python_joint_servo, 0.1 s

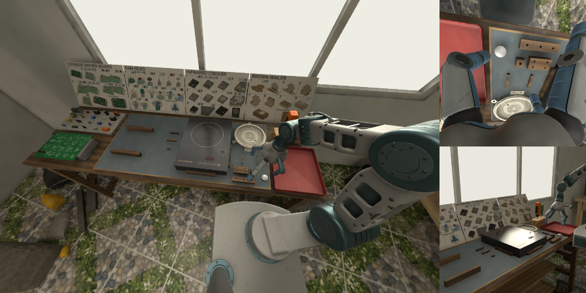R joints 80 -98 6 131 -8 38 -25, 368 -30 124, 5 13 -99, 66 74 13, 122, tips 0 -69 157, 124 0 138, 0 72 157, -124 0 139. Torso joints 578. Base. Head 3 55. Camera 12 167 760, 57 3 -82, 5 -100 0
arm.servo_j([1.391, -1.712, 0.101, 2.289, -0.136, 0.658, -0.441])
arm.gripper.move(0.122)
arm.move_thumb(0.000, -0.069, 0.157)
arm.move_index(0.124, 0.000, 0.138)
arm.move_middle(0.000, 0.072, 0.157)
arm.move_ring(-0.124, 0.000, 0.139)
torso.move(0.578)
base.move(0.000, 0.000, 0.000)
head.move(0.054, 0.961)

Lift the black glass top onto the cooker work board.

arm.servo_j([1.395, -1.668, 0.121, 2.262, -0.208, 0.624, -0.498])
arm.gripper.move(0.099)
arm.move_thumb(0.000, -0.056, 0.157)
arm.move_middle(0.000, 0.060, 0.157)
arm.move_ring(-0.123, 0.000, 0.139)
head.move(0.053, 0.959)
